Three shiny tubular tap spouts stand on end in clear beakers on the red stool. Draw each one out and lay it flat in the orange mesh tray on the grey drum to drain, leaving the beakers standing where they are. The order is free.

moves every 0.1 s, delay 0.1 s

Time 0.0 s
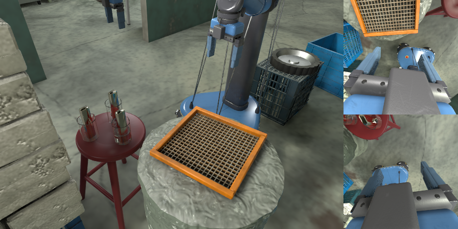C539 R434601537500600500436500577094e498557582 L540598440500600500436500577094e586565500

hold
R501497496 L504500499
R501492491499500501500 L511500497
R501487484496499504500 L523501493499497500500
R501483477491497508500 L536501490498494501500
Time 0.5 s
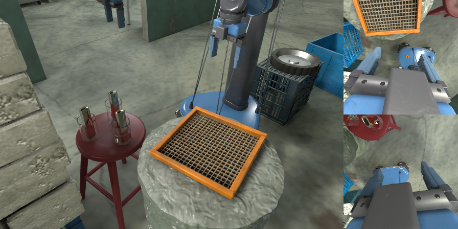C539 R434598533498600498436500577094e499557581 L545598438500600499435500576094e589565501

R501482475489496511500 L545499488498490501500
R501482477488497512500 L548498487497486501500
R501483478488497512500 L548499487497484500500
R500484479488496512461 L548500487497483500500
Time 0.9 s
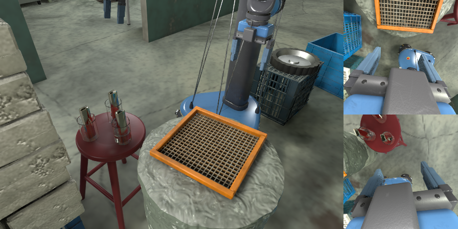C539 R435590522481596480432502573094e504560582 L566598433499600495421502561094e597568504

R499484479488496511500 L548499486496483500500
R500484478487496511500 L548500487496483500500
R500483478487496512500 L548500486496483501500
R501482479488497512500 L548499486496484501500
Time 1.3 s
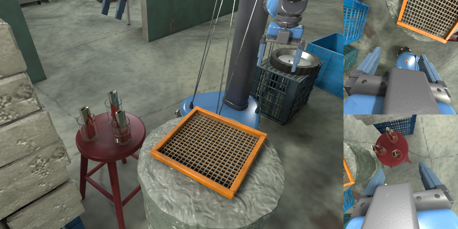C539 R434583512466586461427502568071e510563585 L587598426499599489408503539094e602568506

R501481479488497512500 L548499487496484500500
R501482479487496512500 L548500487496483500500
R501481477488496512500 L547500487497485500500
R502480476489497511500 L545500487498489500500
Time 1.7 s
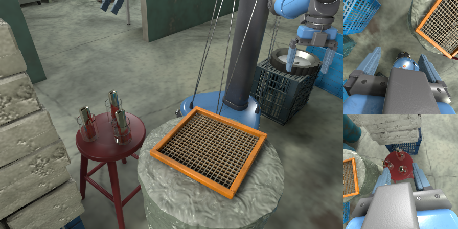C539 R435575503455569444423501564055e514565587 L608598421501599484401503515094e607568504

R502481478491498508500 L537500489498494500500
R502486483495498504500 L525499493
R501491490498499502500 L513499497500499499500
hold
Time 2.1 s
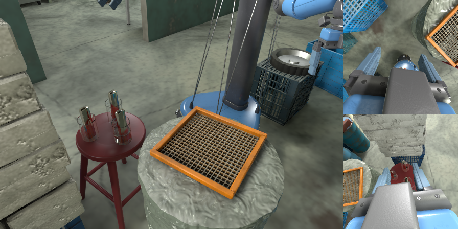C539 R436568495451560437421500562055e515565585 L620598417502599483400504509094e610567502

L500499500
hold
R500500500 L500500500
R500501500 L500501500
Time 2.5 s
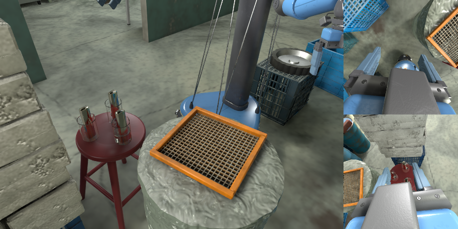C539 R435568495451560437421500562055e515565585 L620598417503598483400504509094e610567502

R500503500e500504500 L500504500e500504501
R500507500e500508500 L500507500e500508500
R500511500e500512500 L500511500e500512500
R500514500e500515500 L500514500e500515500
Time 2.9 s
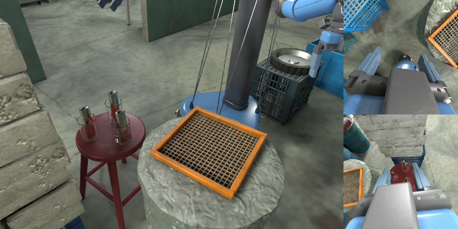C539 R435571495451560437421500562055e515568585 L620601417503598483400504509094e609571502

R500517500e500518500 L500517500e500518500
R500520500e500520500 L500520500e500520501
R500524500e501521501 L500524500e500521502
R500525500e502521502 L500525500e500521502
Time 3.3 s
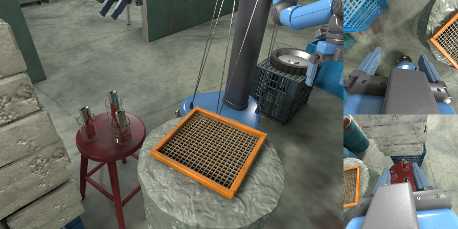C539 R435581495451560437421500562055e515576585 L620611417503598483400504509094e609579502

R500522500e501521501 L500522500e500520501
R500519500e500520500 L500519500e500520500
R500520500e500520500 L500520501e500520501
R500519500e500520500 L500519500e500520501
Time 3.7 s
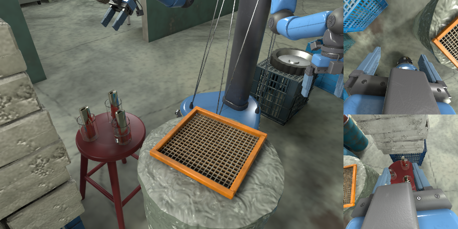C539 R435590495451560437421500562055e515585585 L620620417503598483400504509094e609588502

R500519501e500520500 L500519500e500520500
R500520500e501520501 L500520500e500520500
R500520500e500520500 L500520501e500520501
R501518500e500520500 L500518500e500520500
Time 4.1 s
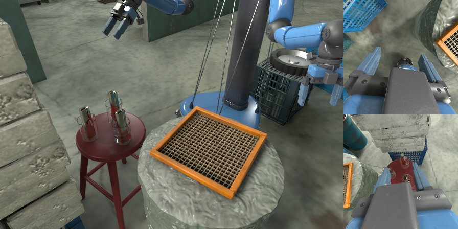C539 R435599495451560437421500562055e515594586 L620629417503598483400504509094e609597502

R500519500e500520500 L500519500e500520500
R500520500e500520500 L500520500e500520500
R500519501e500520500 L500519500e500520500
R500518501e500520500 L501518500e500520500
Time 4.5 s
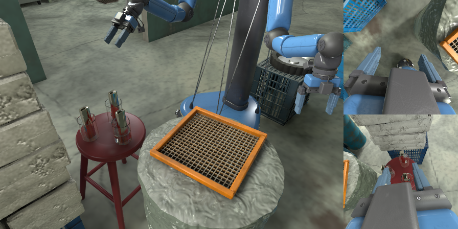C539 R435608495451560437421500562055e515603586 L620638417503598483400504509094e609606502

R500520500e500520500 L501520500e500520501
R500520500e500520500 L500520500e500520501
R500519500e500520500 L500519500e500520501
R500518500e500520500 L500518500e500520500
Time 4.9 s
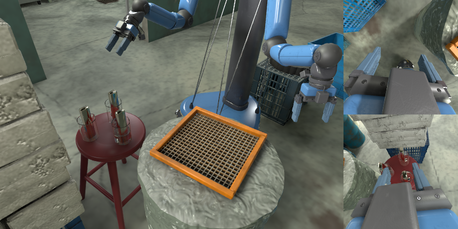C539 R435617495451560437421500562055e515612585 L620647417503598483400504509094e609615502

R500520500e500520500 L500520500e500520501
R500520500e500520500 L500520500e500520501
R500520500e500520500 L500520501e500520501
R500520500e501520500 L500520500e500520501
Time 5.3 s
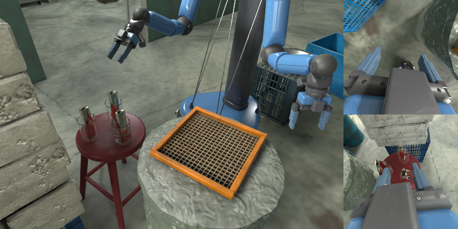C539 R435626495451560437421500562055e515621585 L620656417503598483400504509094e609624502

R500519500e500520500 L500519500e500520500
R501518500e500520500 L500518500e500520500
R500519500e500520500 L500519500e500520501
R500520500e500520500 L500519500e500520500
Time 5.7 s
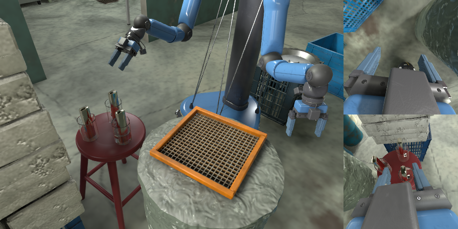C539 R435635495451560437421500562055e515630585 L620665417503598483400504509094e609633502

R500519500e500520500 L500520500e500520500
R500520500e500520501 L500520500e500520501
R500520500e500520501 L500520500e500520501
R500520501e500520501 L500519500e500520501
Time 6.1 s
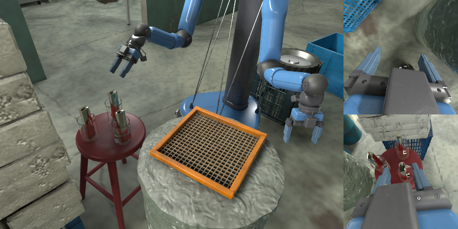C539 R435644495451560437421500562055e515639585 L620674417503598483400504509094e609642502

R500519501e500520500 L500519500e500520500
R500516500e500520499 L500517500e500520500
R500513500e499519498 L500513500e500520499
R500510500e499514499 L500509500e500514499
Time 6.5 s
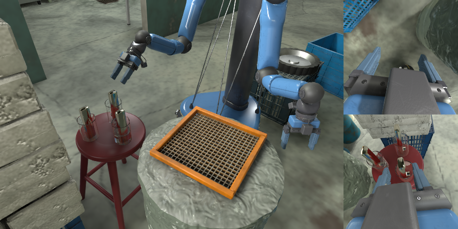C539 R435651495451560437421500562055e515648585 L620681417503598483400504509094e609650502

R500506500e500508500 L500506500e500508500
hold
hold
hold
hold
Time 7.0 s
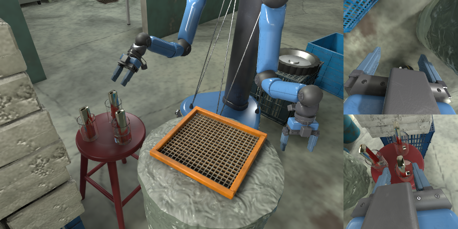C539 R435653495451560437421500562055e515650585 L620683417503598483400504509094e609652501

R498509497
R496517494
R494525492
R492530491
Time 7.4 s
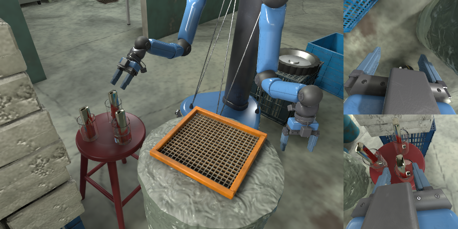C539 R434660493451560437421500562055e515649585 L620683417503598483400504509094e609652501

R493525492
R496516495500500500460
R498509497500500500460
R499505498500500500460
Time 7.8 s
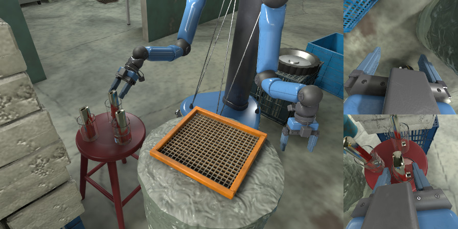C539 R431668490451560437421500562055e514649584 L620683417503598483400504509094e609652501

R500502499
R500501500500501500460
R500500501500501500469
R500500501500500500500
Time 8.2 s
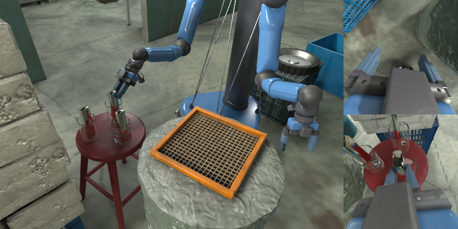C539 R431669490450560438422500562024e514649584 L620683417503598483400504509094e609652501

hold
R500500500
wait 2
R500491500
R500480500
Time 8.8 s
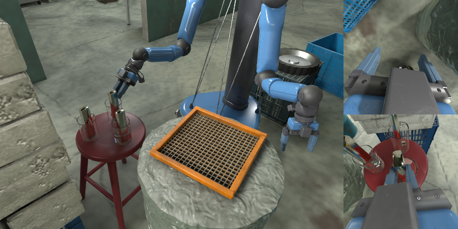C539 R431668490450561438422500562024e514649584 L620683417503598483400504509094e609652501

R500462499
R500450500
R500444500
R501443499499499501500
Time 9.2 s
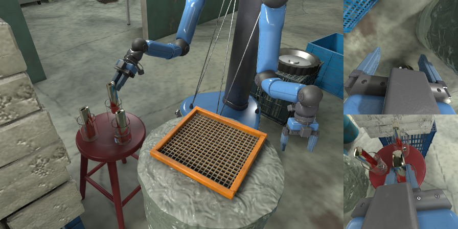C539 R431651490451561438422500562024e510646579 L620683417503598483400504509094e609652501

R508445494500496504500
R515451488501493508500
R522464484502490511500
R526477481503487513500
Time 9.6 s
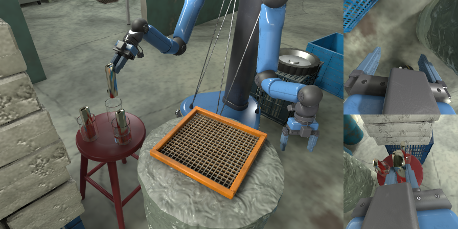C539 R436629486451558435417492556024e507643573 L620683417503598483400504509094e609652501

R528487480503486514500
R528493480503487514500
R528497480503487513500
R528499480503487513500
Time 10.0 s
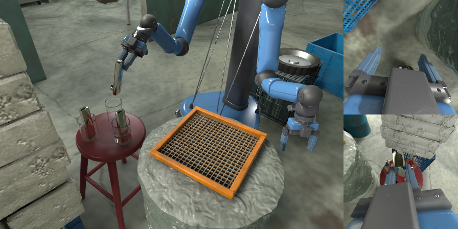C539 R448625477453552428412472537024e512643571 L620683417503598483400504509094e609652501

R528501480503487513500
R528503481503486513500
R529503481503486513500
R529503481503487514500
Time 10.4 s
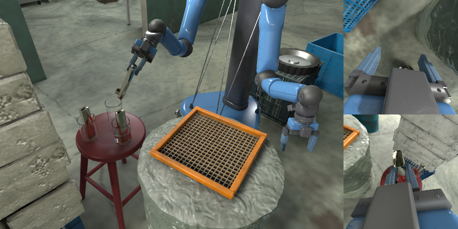C539 R461626468459547422413453516024e517645571 L620683417503598483400504509094e609652501

R529503481503487514500
R528503481503487513500
R528503481503487513500
R529504481503487513500
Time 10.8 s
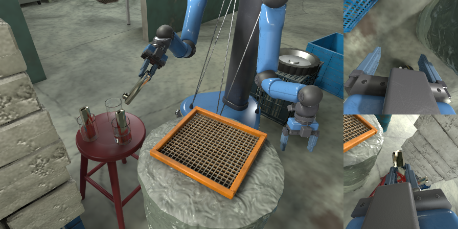C539 R473627459466544417424435497024e521645570 L620683417503598483400504509094e609652501

R529504481503487513500
R528503481503487514500
R528503481503487514500
R529504482503486513500
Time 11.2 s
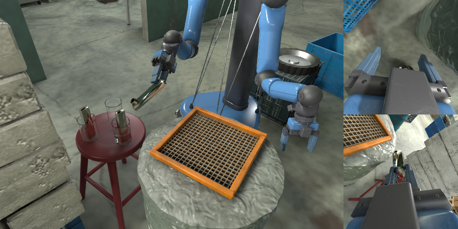C539 R486630450475542413441422479024e524644567 L620683417503598483400504509094e609652501

R529504482503486513500
R529504482503487513500
R529503481503487513500
R529504482503487514500
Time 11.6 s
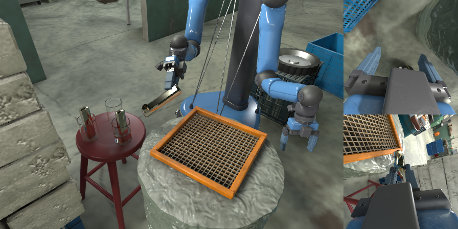C539 R499632442485543411464414464024e526642563 L620683417503598483400504509094e609652501

R529504482502487514500
R528504482502487513500
R528504482503487513500
R529504482503487513500
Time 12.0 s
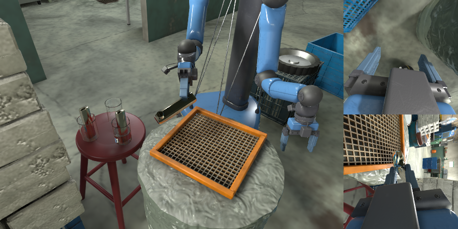C539 R512634433494545411490411455024e529639557 L620683417503598483400504509094e609652502

R529504483503487513500
R528504483503487514500
R528504482503487514500
R528504482503487513500
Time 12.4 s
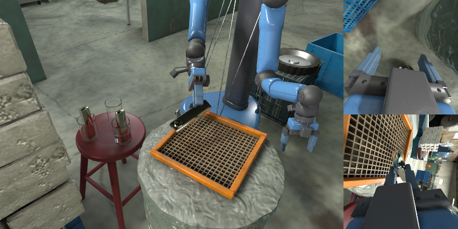C539 R524637425502550413518415451024e532634550 L620683417503598483400504509094e609652502

R528504483503487513500
R528504483503487514500
R528504483502487514500
R529505482502487513500
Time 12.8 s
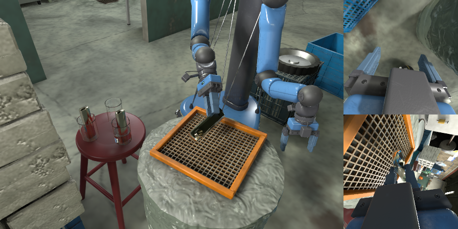C539 R537639417509556418545424453024e535626542 L620683417503598483400504509094e609652502

R534506479503488512500
R536506476502490510500
R530504481501494506500
R519502488500498503500
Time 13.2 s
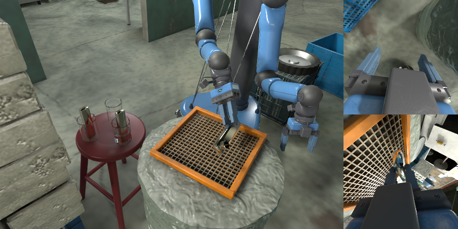C539 R552643407513561422564435460024e541612532 L620683417503598483400504509094e609652502

R509500495
hold
R500498500
hold
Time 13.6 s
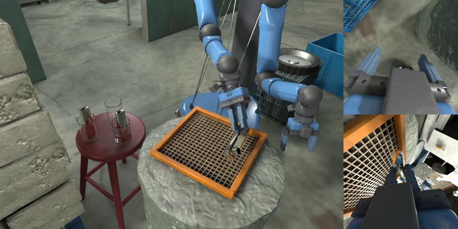C539 R555643405513562422565436460024e543610530 L620683417503598483400504509094e609652502

hold
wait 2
R500498501
hold
hold
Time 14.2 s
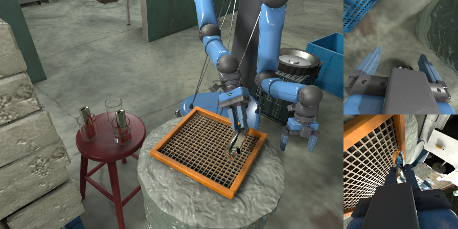C539 R555643405513562422565436460024e543610530 L620683417503598483400504509094e609652501

R500498500499500500500
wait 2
R500506500
R500513500
R500516500
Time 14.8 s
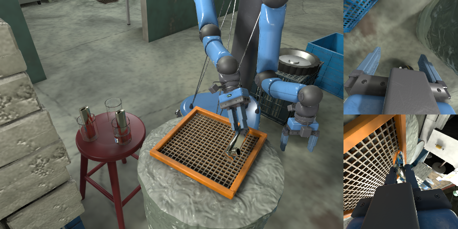C539 R555646405513561422565436460024e543610530 L620683417503598483400504509094e609652501

R500515500
R500511500
R500507500500500500520
hold
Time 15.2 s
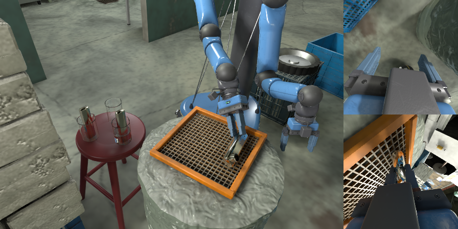C539 R555652404513562422565436460024e543609530 L620683417503598483400504509094e609652501

hold
R500500501
hold
hold
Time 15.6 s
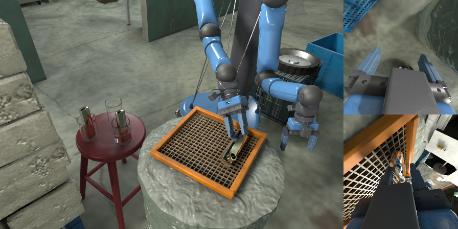C539 R555652404513561422565436460044e543609530 L620683417503598483400504509094e609652502

R500500500
R497500502
R494500504
R492500505
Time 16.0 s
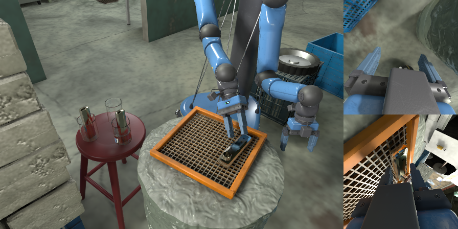C539 R554652405513561422565436460044e542611531 L620683417503598483400504509094e609652501

R491500506
R491500505
R493500504
R496499502
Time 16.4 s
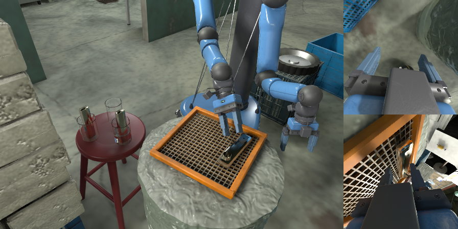C539 R551652407513561422565436460044e540615533 L620683417503598483400504509094e609652501

hold
hold
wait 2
R500491500
R499481501499501500500
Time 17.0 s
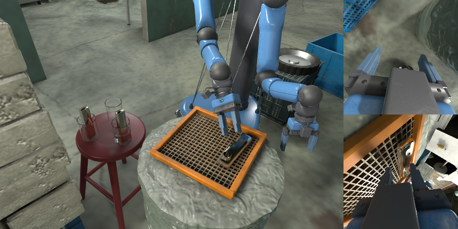C539 R550651407513562422565436460044e540615533 L620683417503598483400504509094e609652501

R491471505499504497500
R483468509498507493500
R478475510497510489500
R476488511497512487500
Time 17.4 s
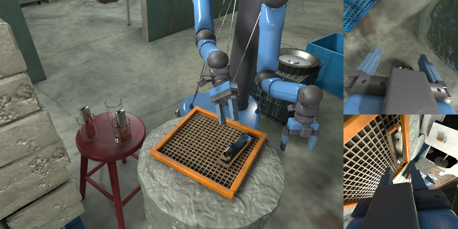C539 R544638411510558419554429456044e538620537 L620683417503598483400504509094e609652501

R476495511497513487500
R478498510496513487500
R478499510496513487500
R478500511497513487500
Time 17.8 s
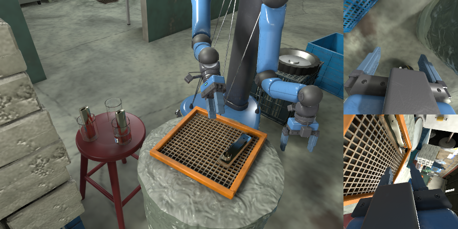C539 R534637416505552415529417452044e534627543 L620683417503598483400504509094e609652501

R477501511497513487500
R477502510496513487500
R478503510496513487500
R478504511497513487500
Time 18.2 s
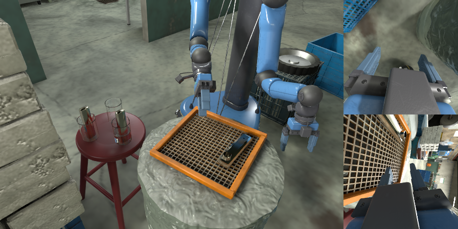C539 R523638420497547412502412453044e532633549 L620683417503598483400504509094e609652501

R478503511497513487500
R478503510496513487500
R477504511496513487500
R477503511497513487500
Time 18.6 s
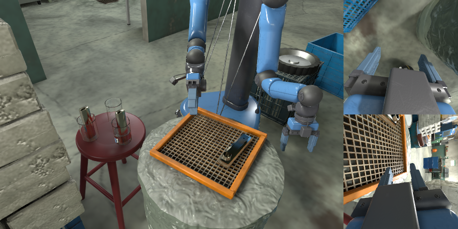C539 R513640425489543411474412461044e530637554 L620683417503598483400504509094e609652501

R478504511497513487500
R478503511496513488511
R478504511497513487500
R478504511497513487500
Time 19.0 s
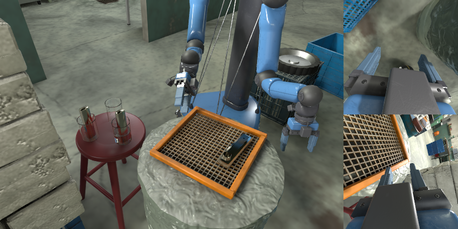C539 R503641430479542412450418473044e529639558 L620683417503598483400504509094e609652501

R477504511497513487500
R477504512496513487500
R478504512496513487500
R478504511497513487500
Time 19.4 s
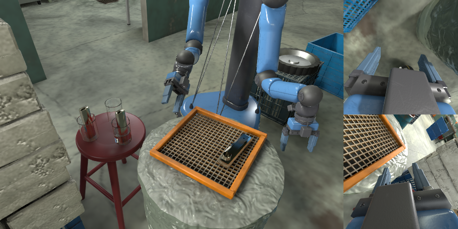C539 R493643435470542414431429489055e527641561 L620683417503598483400504509094e609652501

R477505511497513487500
R478505512497513487500
R478504512497513487500
R478504512497513487500
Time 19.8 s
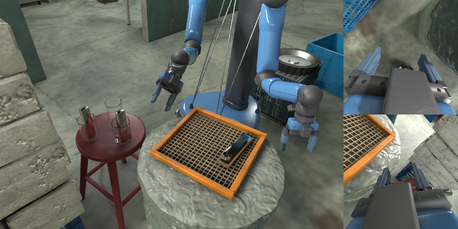C539 R483645440462545419417444508055e525642562 L620683417503598483400504509094e609652501

R478504512496513487500
R478505512496513487500
R479505512497513487500
R478505512497513487500
